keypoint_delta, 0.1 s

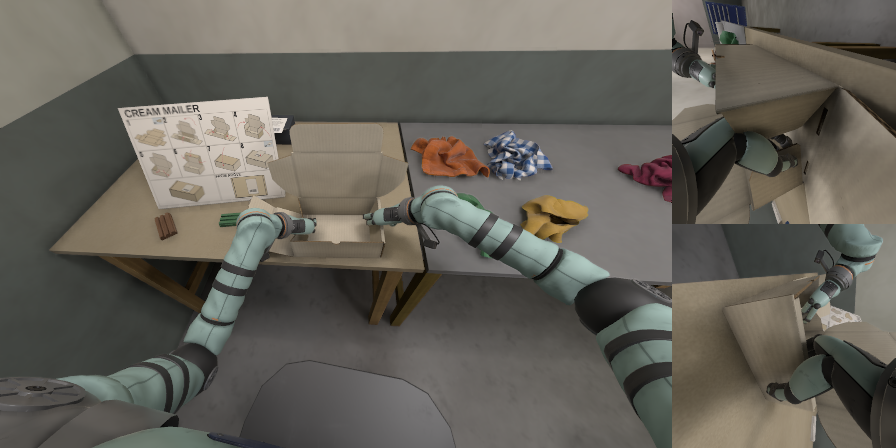R 112 511 396, 2 85 53, -100 -1 4, 26, tips 13 26 105, 17 64 105, 3 65 105. L -106 531 404, -10 71 70, -99 -9 -5, 0, tips 11 -32 104, 19 -43 105, 2 -40 104. Base. Head 10 44. Camera 553, -2 80 61, 100 3 0

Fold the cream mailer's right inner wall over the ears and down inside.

R500501501497501500506501500t500504500i500499500m500499500 L501508501495498502504499502t503478491i497513494m502505498 B500500500
